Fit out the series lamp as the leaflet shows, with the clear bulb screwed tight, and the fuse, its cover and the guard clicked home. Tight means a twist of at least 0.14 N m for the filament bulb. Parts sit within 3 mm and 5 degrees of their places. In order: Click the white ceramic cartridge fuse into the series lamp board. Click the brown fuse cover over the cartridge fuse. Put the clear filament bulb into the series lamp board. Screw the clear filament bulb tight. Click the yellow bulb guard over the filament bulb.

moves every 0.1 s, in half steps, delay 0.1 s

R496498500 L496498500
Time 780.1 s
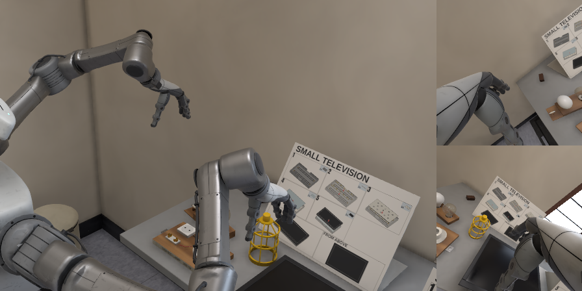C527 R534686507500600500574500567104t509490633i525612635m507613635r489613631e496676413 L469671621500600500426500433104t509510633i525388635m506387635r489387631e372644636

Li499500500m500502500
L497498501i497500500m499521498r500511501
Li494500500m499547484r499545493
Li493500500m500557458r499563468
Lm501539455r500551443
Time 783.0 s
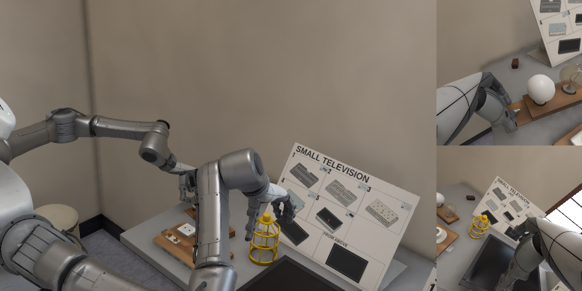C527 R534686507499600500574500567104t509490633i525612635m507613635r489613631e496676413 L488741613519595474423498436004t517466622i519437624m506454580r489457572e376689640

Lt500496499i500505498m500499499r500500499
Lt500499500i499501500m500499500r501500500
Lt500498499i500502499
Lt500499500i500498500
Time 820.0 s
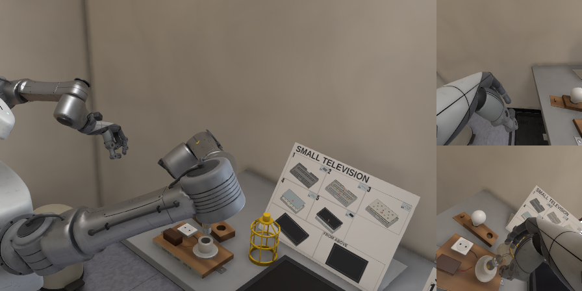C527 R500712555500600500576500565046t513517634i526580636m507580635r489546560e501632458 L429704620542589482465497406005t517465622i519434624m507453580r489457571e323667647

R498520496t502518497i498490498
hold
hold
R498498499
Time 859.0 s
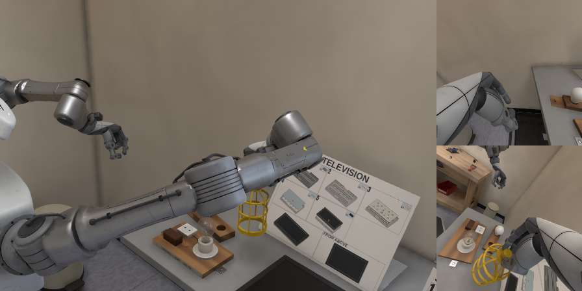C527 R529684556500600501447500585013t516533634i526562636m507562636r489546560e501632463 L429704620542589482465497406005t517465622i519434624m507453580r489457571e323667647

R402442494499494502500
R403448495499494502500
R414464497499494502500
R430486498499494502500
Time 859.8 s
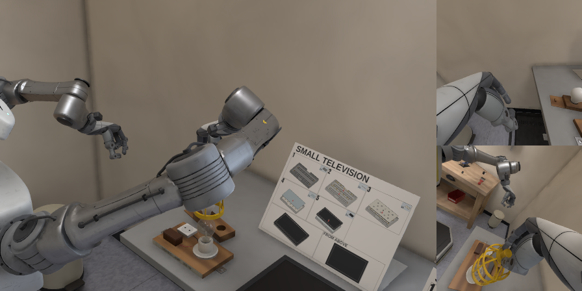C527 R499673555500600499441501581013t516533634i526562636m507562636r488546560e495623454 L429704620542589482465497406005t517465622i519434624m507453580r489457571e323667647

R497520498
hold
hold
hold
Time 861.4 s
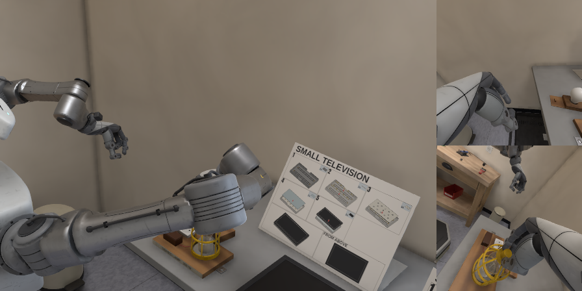C527 R499708555498600502444497583013t516533634i526562636m507562636r488546560e502636453 L429704620542589482465498406005t517465622i519434624m507453580r489457571e323667647

R499526497
R499522497t501514496r500501500e503504509
R499514497t501515496
R499506497t501515496
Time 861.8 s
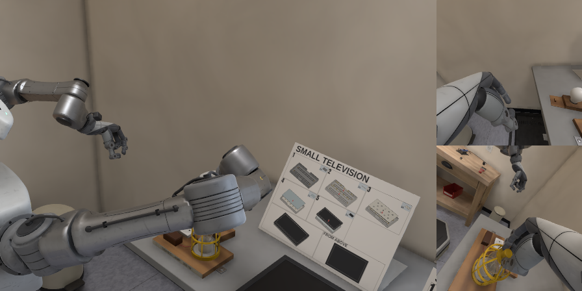C527 R499709555498600503444497583013t516533634i526562636m507562635r488546560e502636454 L428704620542589482465498406005t517465622i519434624m507453580r489457571e323667648

R498498496t501515496
R498492496t501515496
R498492496t501515496
Rt501515496
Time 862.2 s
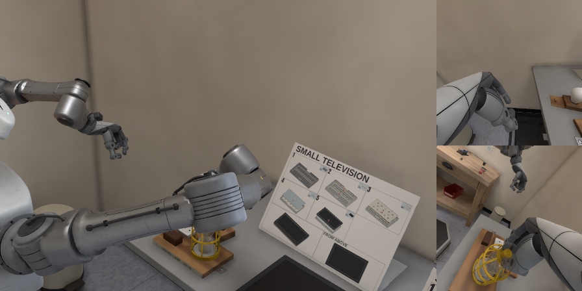C527 R499709555498600502444497582013t516533634i526562636m507562635r488547560e502636454 L429705620542589482465497406005t517465622i519434624m507453580r489457571e323667647

Rt501514496i498493497
Rt501514496m499492496
Rt501511497i499494498m499494497
Rt500504499i500498499m500498499
R498496499t500499500i500500501m501500500
R498498499i500501500m501501500
Rt500499500m500501500
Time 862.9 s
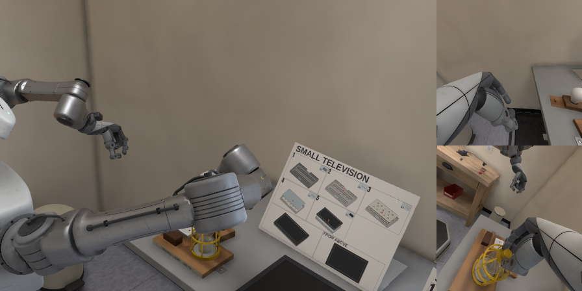C527 R499708555498600503444497582016t515531634i526563636m507563636r488547560e502636453 L429704620542589482465497406005t517465622i519434624m507453580r489457571e323667647

Ri500501500
R498494499t500497500i500503500m500503500
R497476498t499494500i500508500m500509499r500499503
R497454498t499492500i499512499m500513499r501497507
R498438499t499492500i499512500m500511500r501497507
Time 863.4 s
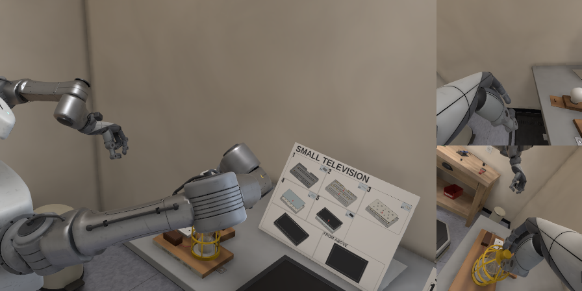C527 R499707555498600502444497583023t515528634i526567636m507568636r488547561e502635453 L429704620542589482465497406005t517465622i519434624m507453580r489457571e323667647

R498434499t499495500r500498507
R498440499t500499500i500503500
R498452499t500501500r500500503
R498474499t500502500
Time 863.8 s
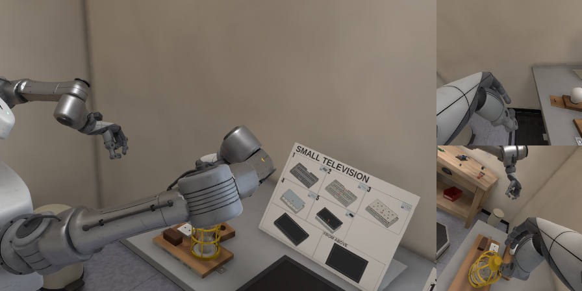C527 R499694555498600503444497583042t514521634i526579636m507579636r489543570e499630452 L429704620542589482465497406005t517465622i519434624m507453580r489457571e323667647

R498490499
hold
hold
hold
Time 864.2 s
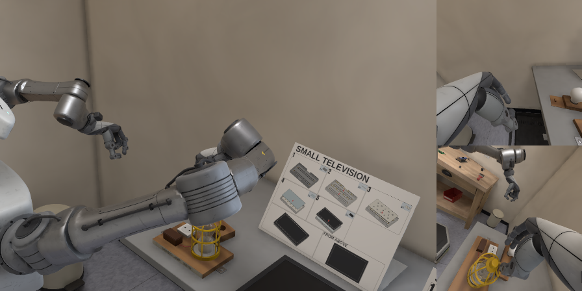C527 R499691555498600502444497583040t514523634i526579635m507579636r489543571e499629452 L429704620542589482465497406005t517465622i519434624m507453580r489457571e323667647

hold
hold
hold
hold
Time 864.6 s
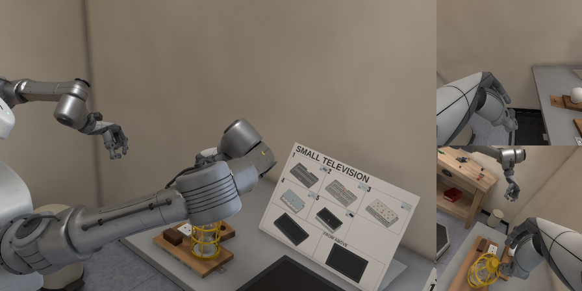C527 R499691555498600502444497583040t514523634i526579635m507579636r489543571e499629452 L429704620542589482465497406005t517465622i519434624m507453580r489457571e323667647

hold
hold
hold
hold
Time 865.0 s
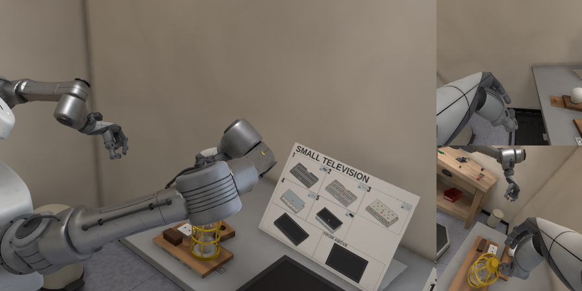C527 R499691555498600502444497583040t514523634i526579635m507579636r489543571e499629452 L429704620542589482465497406005t517465622i519434624m507453580r489457571e323667647

done
